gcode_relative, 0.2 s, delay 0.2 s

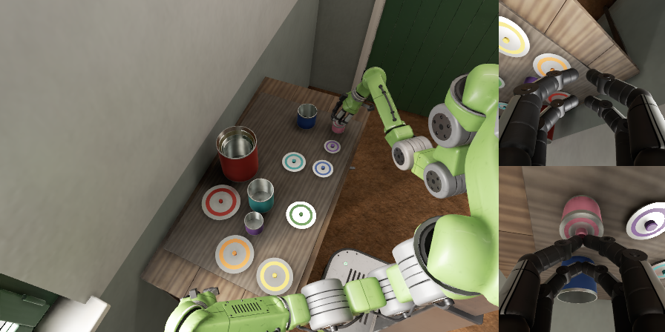R 414 -467 85, 36 7 -93, -24 97 -2, 0, tips 18 -6 146, 18 9 146, -18 5 146, -18 -5 146. L 519 422 244, 25 -28 -93, 75 67 0, 8, tips 18 12 146, 18 -12 147, -18 -11 146, -18 11 146. Base. Camera 281 491 1167, 29 -46 -84, -90 -44 -6

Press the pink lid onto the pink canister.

T1 G91 G1 X1.1 Y-1.4 Z15.1 A0.1 B0.2 C0.2 S0.0
T2 G91 G1 X1.0 Y-1.4 Z0.0 A0.0 B0.0 C0.0 S8.3
